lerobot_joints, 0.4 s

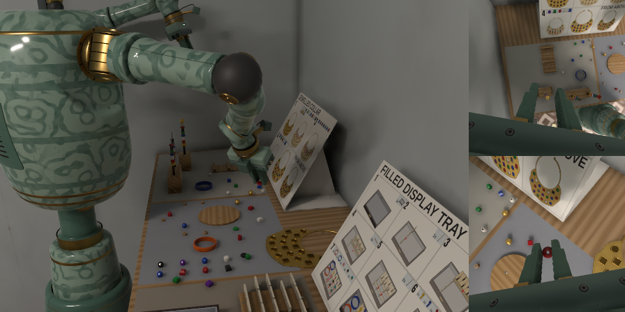R joints 76 82 -113 125 -160 46 48, 376 -352 117, 50 11 -86, 20 -98 0, 15. L joints 100 32 -79 81 -113 99 -41, 556 124 408, 19 -34 -92, -86 -50 0, 26. Torso joints 454. Base. Camera -505 -1140 591, 67 67 -32, 70 -71 -4
{"right_j1.pos": 76.0, "right_j2.pos": 81.9, "right_j3.pos": -113.4, "right_j4.pos": 125.2, "right_j5.pos": -160.2, "right_j6.pos": 46.1, "right_j7.pos": 48.1, "right_grip.pos": 14, "left_j1.pos": 99.5, "left_j2.pos": 32.5, "left_j3.pos": -79.2, "left_j4.pos": 80.7, "left_j5.pos": -112.8, "left_j6.pos": 99.5, "left_j7.pos": -40.7, "left_grip.pos": 24, "t1.pos": 453.8, "forward.pos": 0.0, "left.pos": 0.0, "turn_left.pos": 0.0}

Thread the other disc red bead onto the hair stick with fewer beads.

{"right_j1.pos": 82.7, "right_j2.pos": 73.6, "right_j3.pos": -116.4, "right_j4.pos": 133.8, "right_j5.pos": -158.7, "right_j6.pos": 53.0, "right_j7.pos": 40.3, "right_grip.pos": 12, "left_j1.pos": 99.4, "left_j2.pos": 32.5, "left_j3.pos": -79.2, "left_j4.pos": 80.7, "left_j5.pos": -112.9, "left_j6.pos": 99.4, "left_j7.pos": -40.7, "left_grip.pos": 24, "t1.pos": 454.9, "forward.pos": 0.0, "left.pos": 0.0, "turn_left.pos": 0.0}
